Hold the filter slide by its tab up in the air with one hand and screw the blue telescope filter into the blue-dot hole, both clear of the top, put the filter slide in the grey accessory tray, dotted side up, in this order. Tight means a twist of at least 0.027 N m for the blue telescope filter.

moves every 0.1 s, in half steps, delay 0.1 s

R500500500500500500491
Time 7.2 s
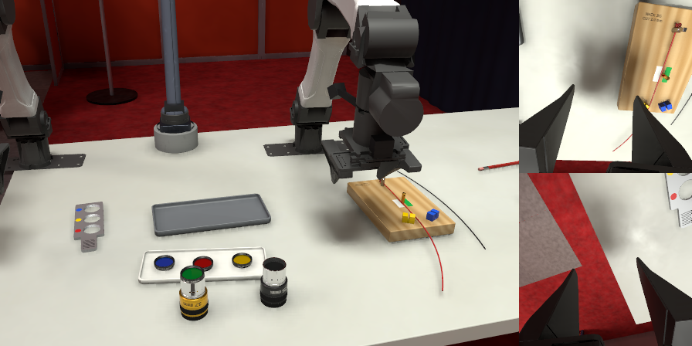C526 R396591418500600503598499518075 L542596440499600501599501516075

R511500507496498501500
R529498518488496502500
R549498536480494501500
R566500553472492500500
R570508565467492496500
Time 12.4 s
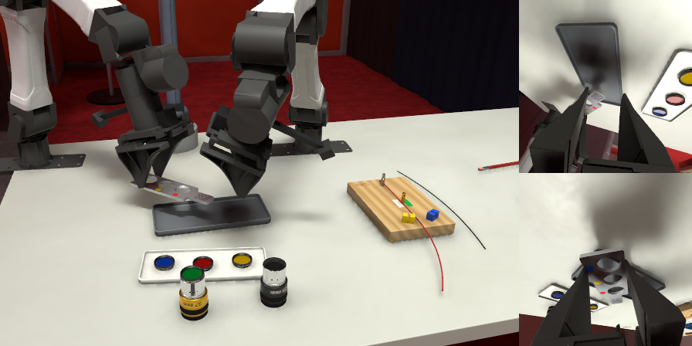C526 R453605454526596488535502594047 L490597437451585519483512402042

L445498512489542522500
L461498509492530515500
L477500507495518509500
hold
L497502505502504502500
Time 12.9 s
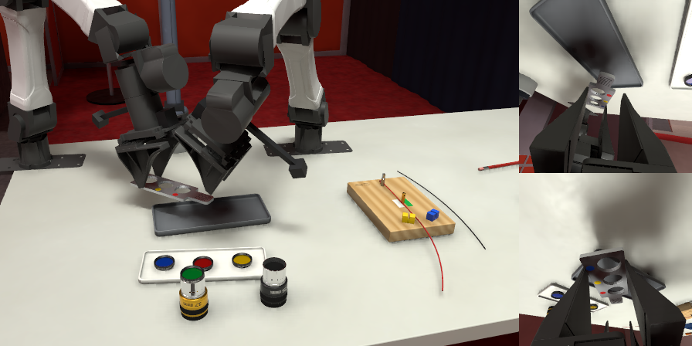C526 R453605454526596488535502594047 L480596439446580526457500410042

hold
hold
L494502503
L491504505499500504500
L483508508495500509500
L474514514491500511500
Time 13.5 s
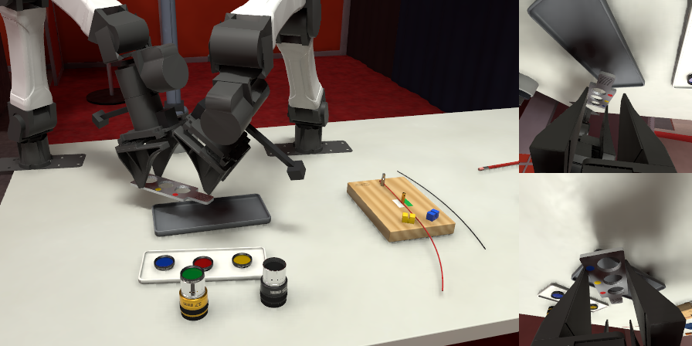C526 R453605454526596488535502594047 L479597440445579526456499410042

L466516517490502516500
L466518517490502516500
L474520516492502513500
L485520510
L493518505
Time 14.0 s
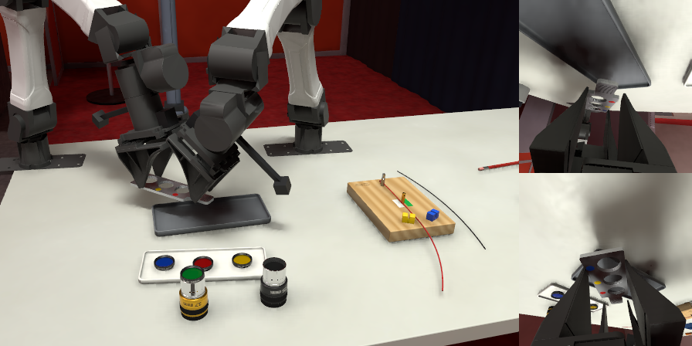C526 R453605454526596488535502594047 L472602443437575522456489411042

L496510503500500502500
hold
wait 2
L498496502498500502500
L499490504496500503500
hold
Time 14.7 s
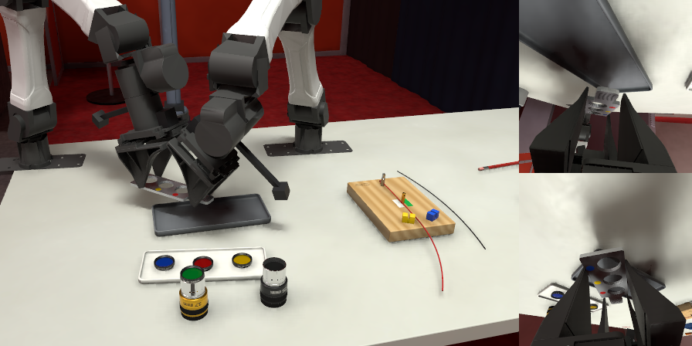C526 R453605454526596488535502594047 L472604444437575521456488411042

hold
hold
L498494498
L496492499497500505500
L494490499
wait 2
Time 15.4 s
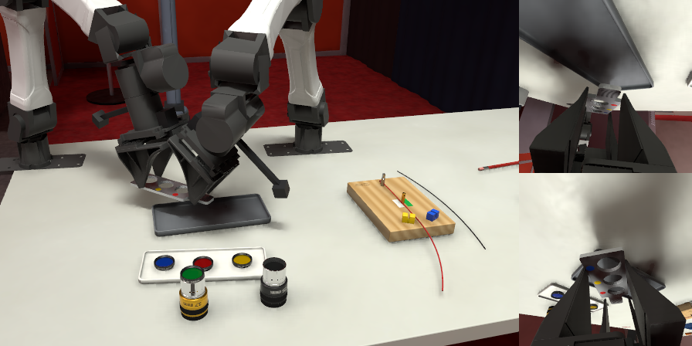C526 R453605454526596488535502594047 L472603444436574520456486411042

L496496499498502500460
L498496498498500500460
L499494496498500502467
hold
R504498499500500498519
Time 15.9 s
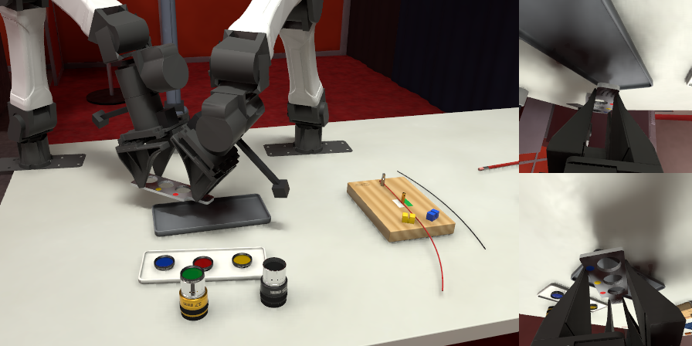C526 R453605454526596489535502594047 L472603444436574520456486411023

hold
hold
hold
R504494497
R505478491500498498500 L498496500
R509458481500492498500 L500496500
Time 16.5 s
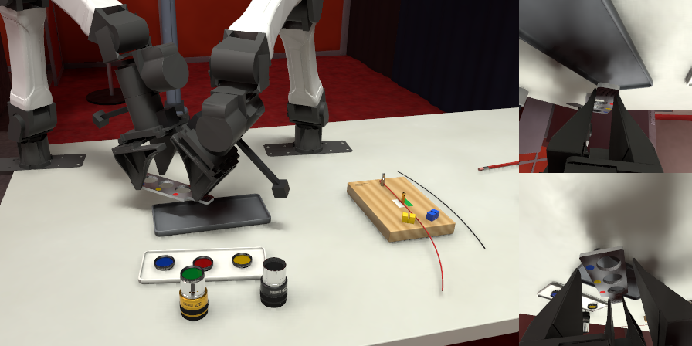C526 R453605454526596488535502594066 L472603444436574520456486411023

R518450453503472495500 L514496500500500500500
R526458426509452495475 L529496502
R530478409513442490500 L543496504
R529496405512440486500 L548496510
R525508402509440479500 L540494511
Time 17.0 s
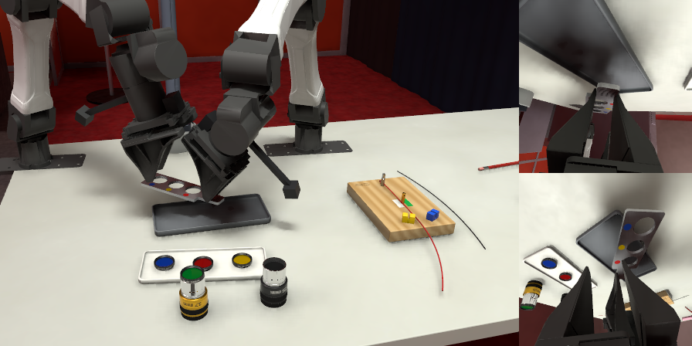C526 R459595438533594503503496600041 L479604444436574520456487411023

R523514400506442473500 L527494508
R518524399502450471500 L513494504
R515536401500456472500
R507548416499468476500 L502494502
R503552433500480484500
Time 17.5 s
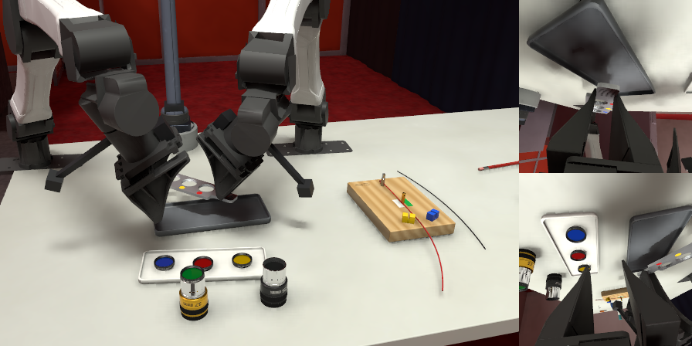C526 R464600414548585523459499591041 L483604445436574520456486411023

R502546453501492492500
R503536463
R502522482500500498500
hold
hold
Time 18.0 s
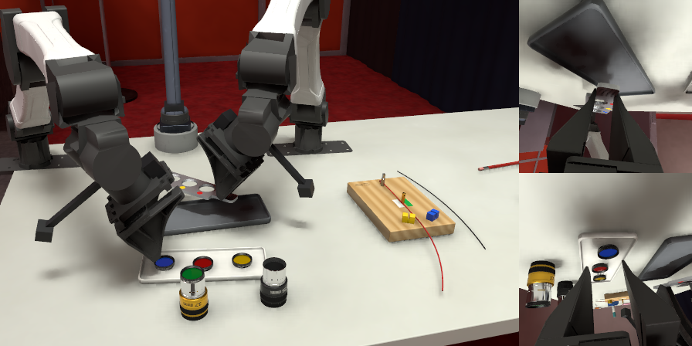C526 R464608405551582525454501589041 L483604445436574520456486411023

hold
R509506507500498498500
R516508514499498496500
R518518516499500496500
R520518515
R518514512497500496500
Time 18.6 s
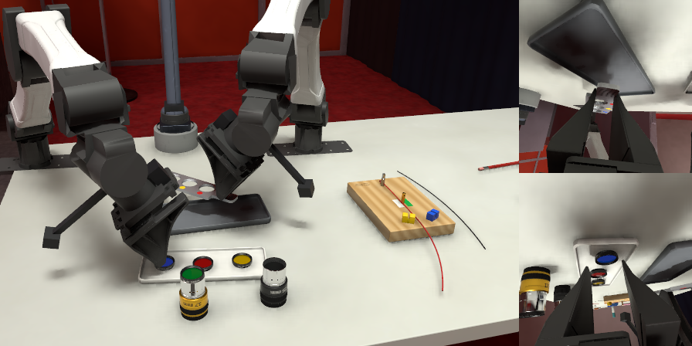C526 R467612407552582525454502589041 L483604445436574520456486411023

R511506505
hold
R504494501
hold
hold
R504494501500500498486
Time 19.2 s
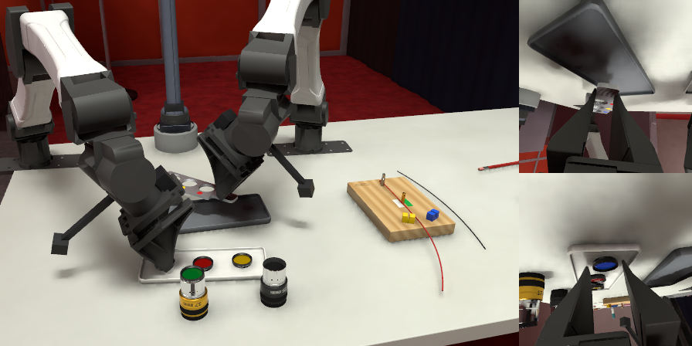C526 R468615408552582524454503589041 L483604445436574520456486411023

hold
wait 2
R504490501500500498496
R505472503
R505452509497496496500
R500444530496488499500
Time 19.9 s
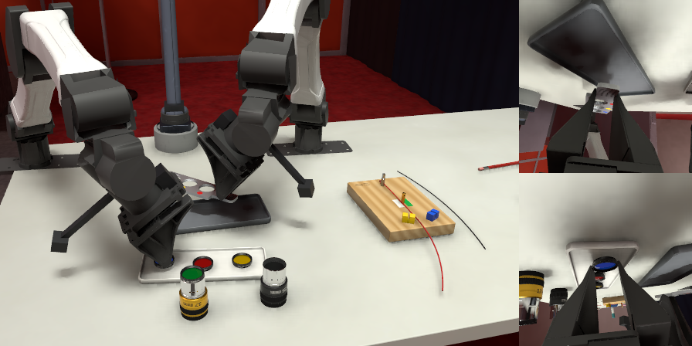C526 R468613409552582525454503589030 L483604445436574520456486411023

R494448557498478502500
R490454576499470504500
R487462585499466504500
R484468587499464504500
R482472587501464504500
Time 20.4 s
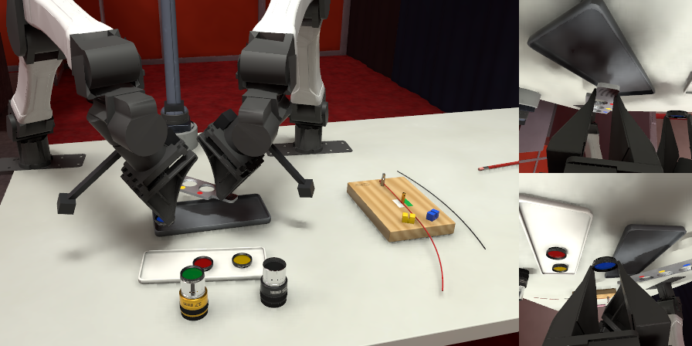C526 R467603424544583534436503576030 L483604445436574520456486411023

R480474588500464502500
R478478592500464502500
R480484592498462502500
R486488589498462502500
R491494580500464502500
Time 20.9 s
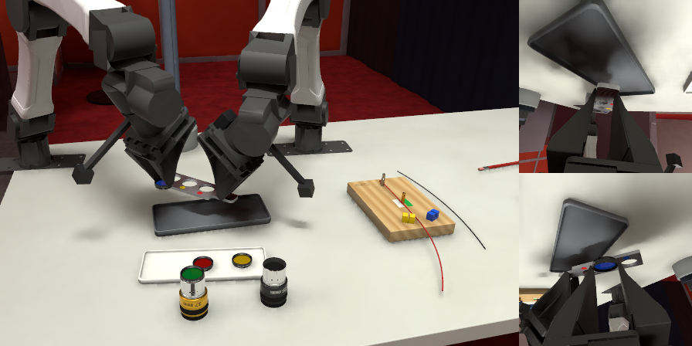C526 R463598446530583546415502553030 L483604445436574520456486411023

R495500569501468504500
R497504553500476502500
R500504540498482502500
R497500523498490502500
hold
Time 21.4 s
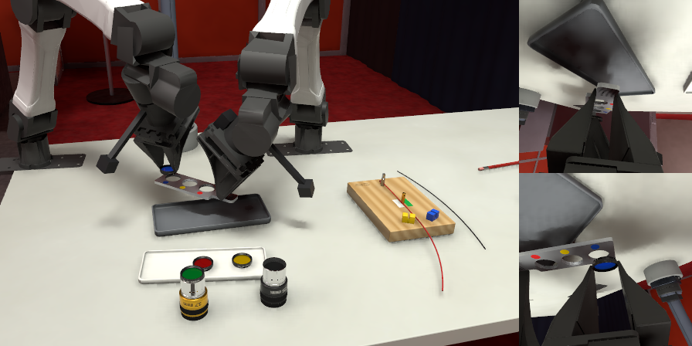C526 R463599459518584552406500533030 L483604445436574520456486411023

hold
hold
R506502499504500499500
R512506496506500499500
R516510498506500497500
R510512497
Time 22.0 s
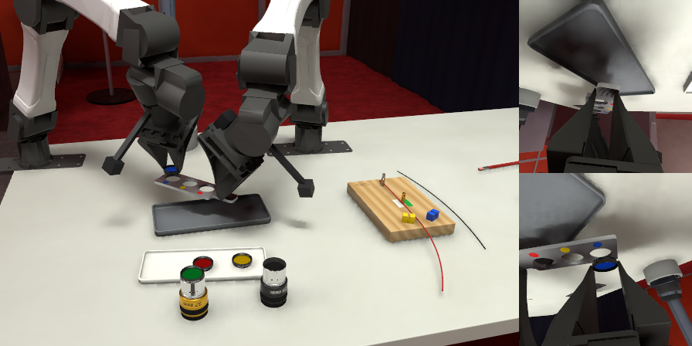C526 R464600459518582554406499533030 L483604445436574520456486411023

R506510497
hold
hold
hold
R501506496502500500500
R501508496
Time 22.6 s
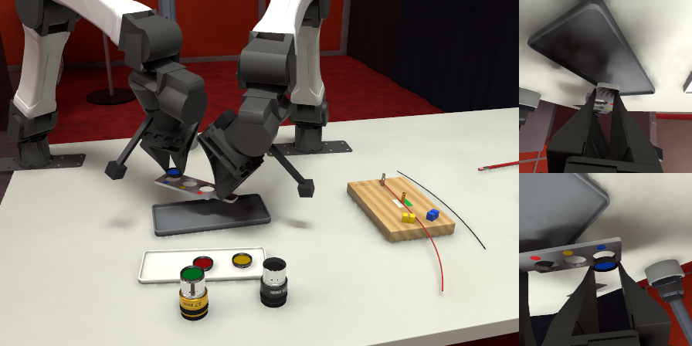C526 R465601459518582554406499533030 L483604445436574520456486411023

R501506496
R501504496
hold
hold
R502502498502500500500
R504502497
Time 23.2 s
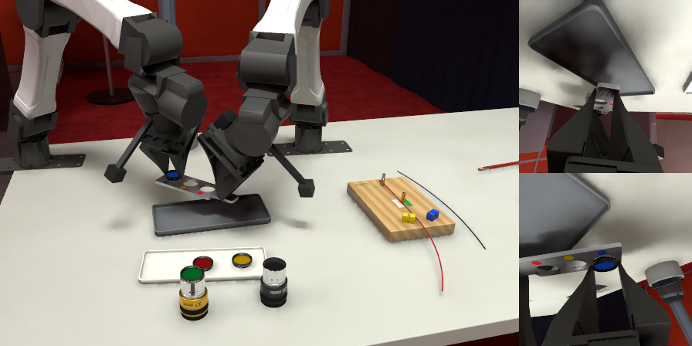C526 R465602459518582555406499533030 L483604445437575520456486411023

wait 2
R500500498498500500500
R498500500496500501500
R496500501
R496502501
hold
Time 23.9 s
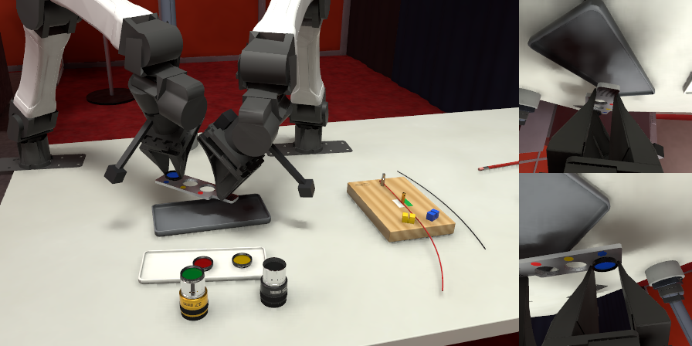C526 R465602459518582555406499533030 L483604445437575520456486411023

hold
R496500499497546505500
R495502497495594505500
R496502501495616507500
R494504501495618507500
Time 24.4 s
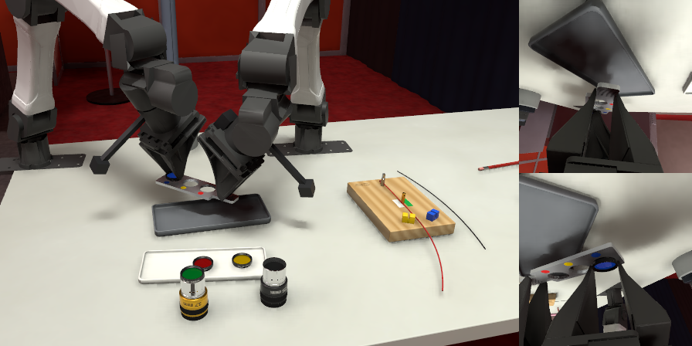C526 R465602458532583545420499560030 L484604445437575520456486411023

R488504502495622509500
R488504504495624509500
R486504504495624509500
R487502506495622509500
R489502508495624507500
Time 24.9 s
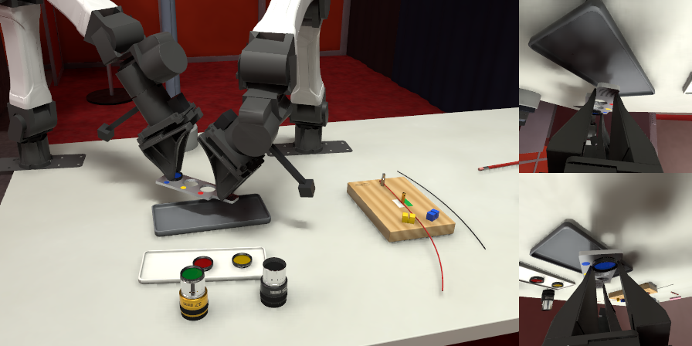C526 R464603457548587487522502598030 L484604445437575520456486411023

R491500507497622506500
R491500507497622506500
R493502509497622506500
R493502509495624507500
R495502511495620505500
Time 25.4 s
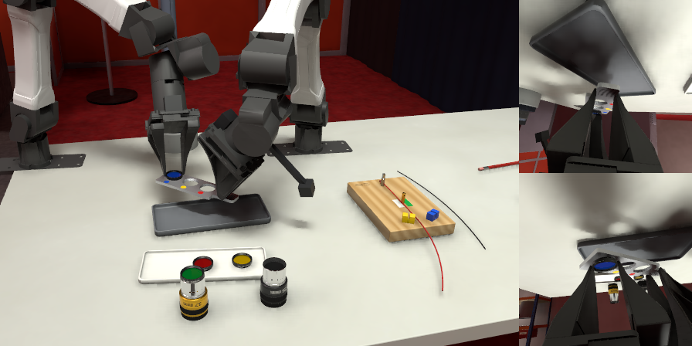C526 R463603457506586449596509528030 L484604445437575520456487411023

R497504510495598505500
R499504508497572505500
R499504506500540502500
hold
hold
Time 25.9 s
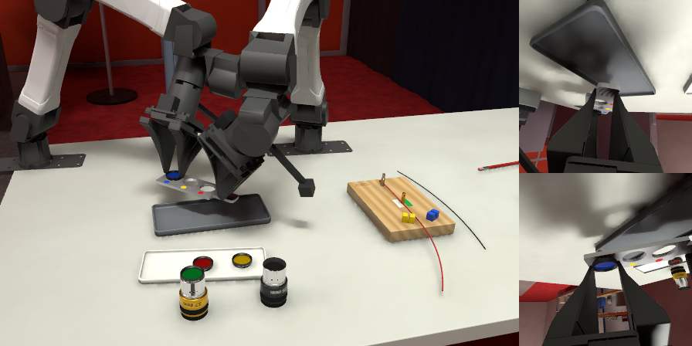C526 R461603458472583453593512465030 L484604445437575520456487411023

R505506505502502500511
hold
hold
hold
R503504504504492499500
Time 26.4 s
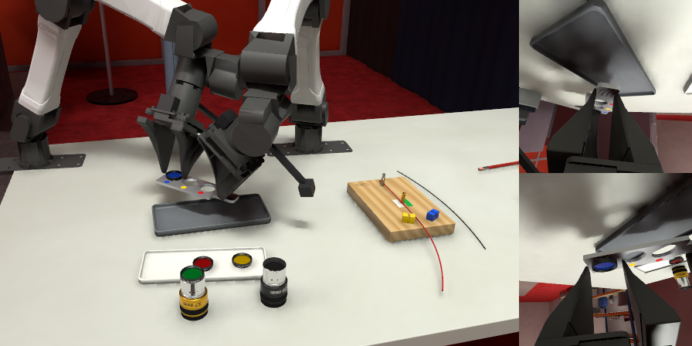C526 R462603458471583453593512464041 L484604445437575520456487411023

R498500500506452499500
R496496499508406497500
R495496497509382495500
R501496494507374495500
R503498494507376495500
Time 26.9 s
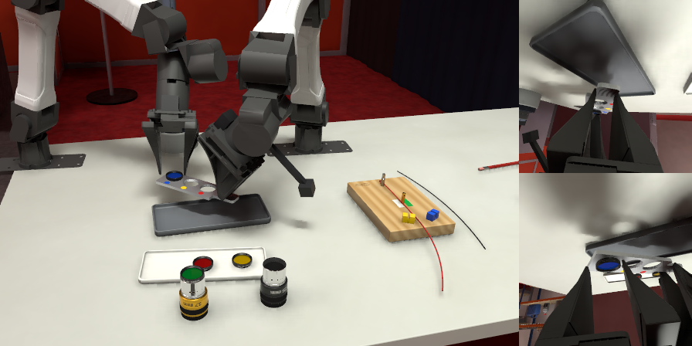C526 R461603458505587450596510526041 L484604445437575520456487411023

R506498497505376493500
R506496499507374493500
R508494499507374493500
R510492499507376493500
R510492499507378491500
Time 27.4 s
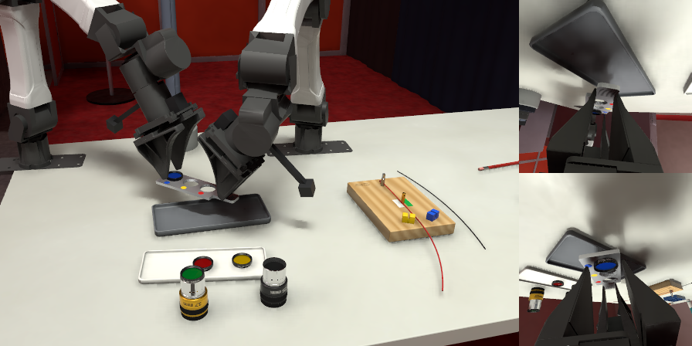C526 R463603457546588487523502597041 L484604445437575520456487411023

R512494500509378491500
R508498501509382493500
R506500503509380493500
R503500504509384493500
R503502506507408495500
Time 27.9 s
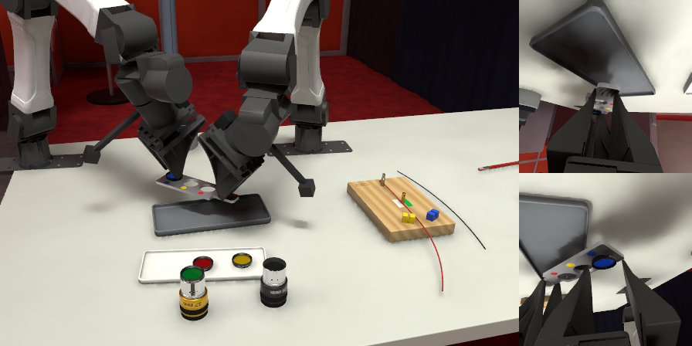C526 R464602458536584541427498568041 L484604445437575520456487411023

R501504506506436497500
R500504500504466497500
R502502498
hold
hold
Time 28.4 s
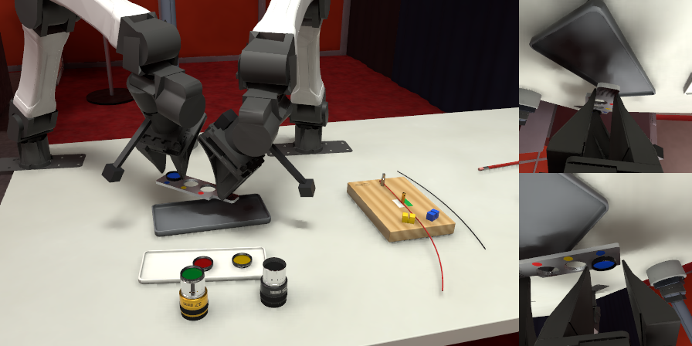C526 R464602459519582554406498535041 L484604445437575520456487411023

R503500504502500498500
R505498509503500494500
hold
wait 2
R502496502
R504498501499498496486
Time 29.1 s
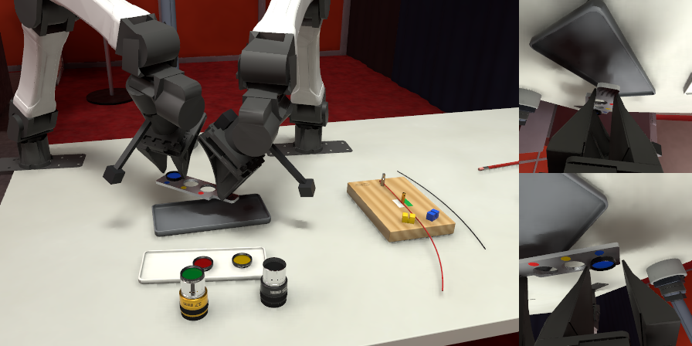C526 R465602460520581555406499535041 L484604445437575520456487411023

hold
hold
R501496504
R501496504500508498496
R500498500498548502500
R500500502499588506500
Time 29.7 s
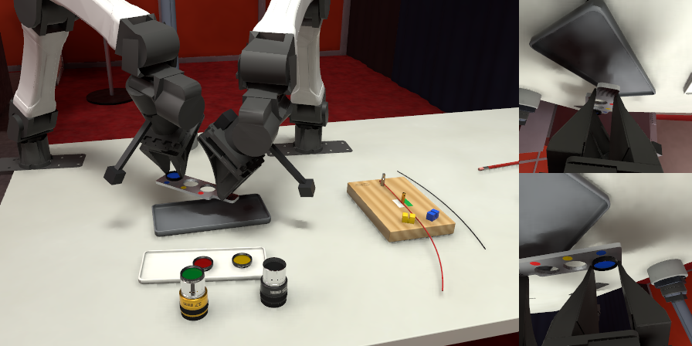C526 R465602460522581555407501537030 L484604445437575520456487411023

R498502502499614506500
R494502499497620508500
R492502499497624508500
R490502501497622508500
R488502504499622506500
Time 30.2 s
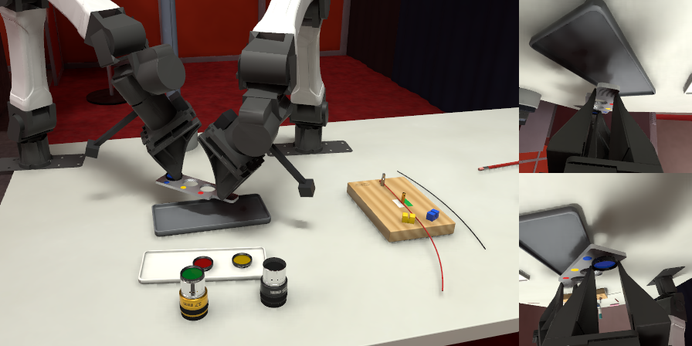C526 R465603458552584515472501596030 L484604445437575520456487411023

R489502506499624506500
R491502505499626506500
R493502507499626506500
R495500509499626506500
R495502509499624506500
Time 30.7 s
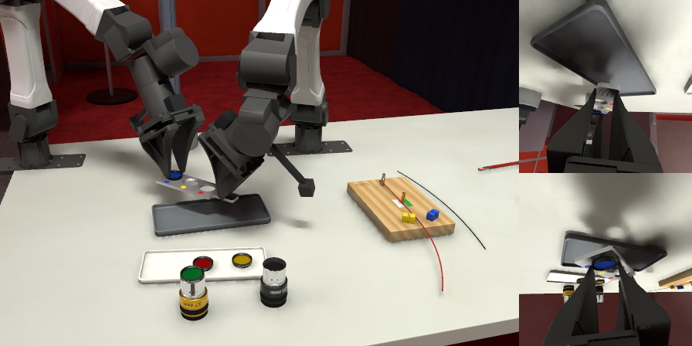C526 R464603457533586461570506571030 L484604445437575521456487411023

R497502510499622504500
R500502512497620505500
R502504514499598504500
R504504514500570502500
R506506511502536498500
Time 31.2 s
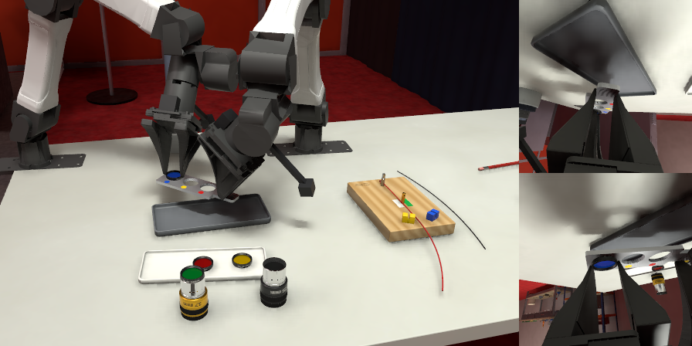C526 R462603458479584450597512479030 L484604446437575521456487411023

R507506509504514497500
hold
hold
R509506509504502497511
hold
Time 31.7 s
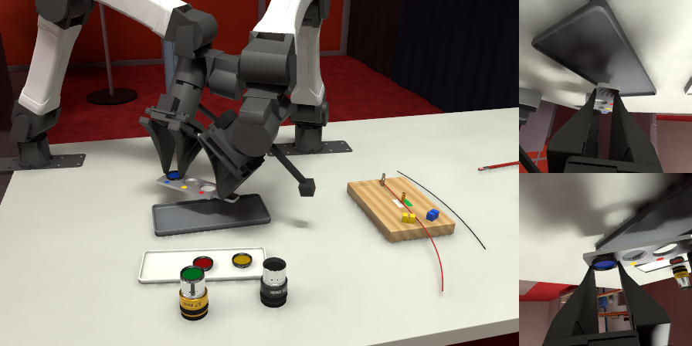C526 R462603458471583453593512464030 L484604446437575521456487411023

hold
hold
R505504507506492497500
R502500502508452497500
R498496500508406497500
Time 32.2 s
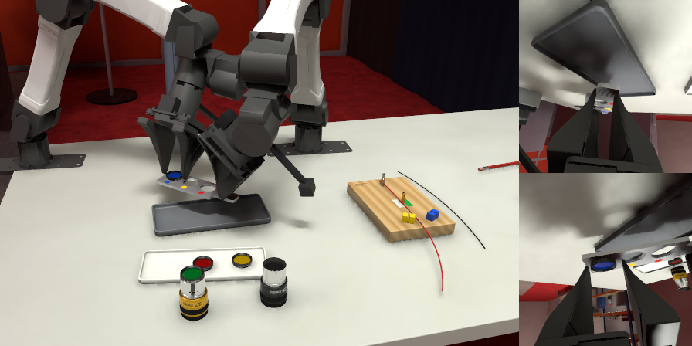C526 R462603458473584452594512468041 L484604445437575521456487411023

R500494500509380495500
R503496495507376493500
R507498493505374493500
R506498497503374494500
R508496501505374493500
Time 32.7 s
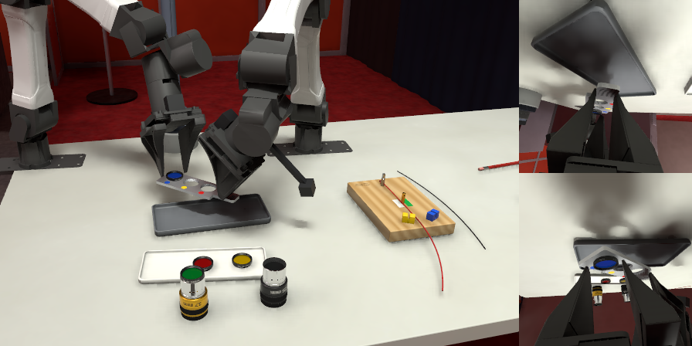C526 R463603457526587458577507564041 L484604445437575521456487411023

R510496503505378491500
R512496500505378491500
R510496501507378491500
R510494501507376491500
R509496505507378491500
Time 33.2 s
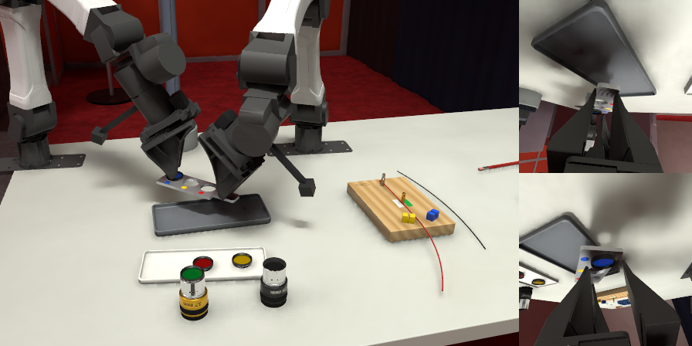C526 R465602458551585509482501598041 L484604445437575521456487411023

R505498507507380491500
R503502508509384493500
R501502506507406495500
R501504506505434495500
R500502502502466498500
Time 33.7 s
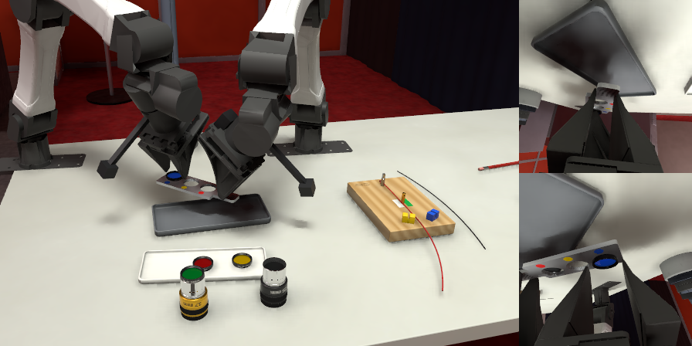C526 R466602460525581553410500543041 L484604445437575521456487411023

hold
R501502496500498500500
hold
hold
R496508503502500502500
R492512501504500501486
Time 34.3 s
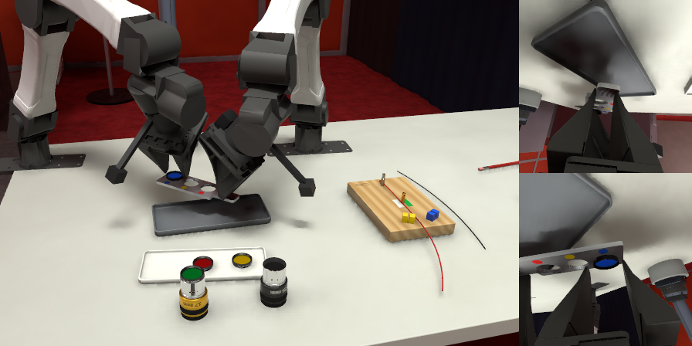C526 R466602459521581555406501535041 L484604445437575521456487411023

hold
hold
hold
R496506501502508502500
R496504499499548504496
R495500497497590506500
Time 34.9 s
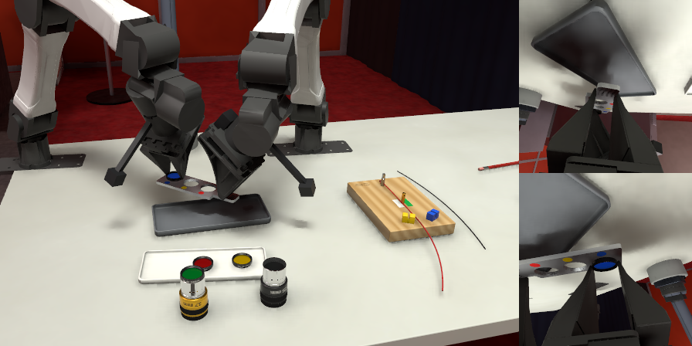C526 R465603460522580556407500536030 L484604445437575521456487411023

R492500497495616511500
R489502495495622511500 L496492501
R488502498495624511500
R488504500497624510500
R486504502497626510500
